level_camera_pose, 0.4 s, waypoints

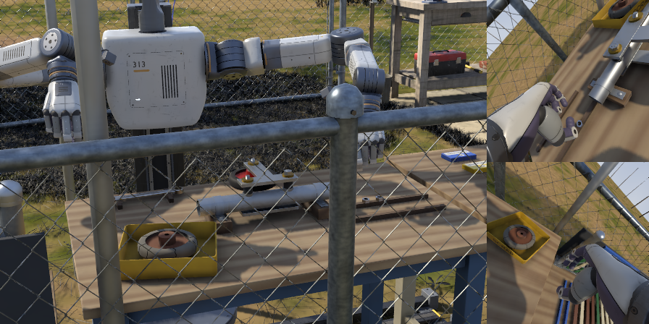R -373 428 1438, 0 100 0, 17 0 -99, 45, tips 15 17 124, 24 76 126, 6 77 125, -10 40 66, -21 39 59. L 269 553 1596, 0 100 0, 16 0 99, 13, tips 18 -27 107, 17 -66 108, 6 -43 74, -10 -41 66, -21 -39 59. Base. Camera 651, -1 31 95, 100 2 0
R407607610500600500517500401045t500500500i500500500m500500500r500500500l500500500 L567638649500600500516500599013t500500500i500500500m500500500r500500500l500500500 B500500500

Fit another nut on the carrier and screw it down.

R407607610500600500518500402045r500500499l500500499 L573649649499600500471500596014m500500501l501500500
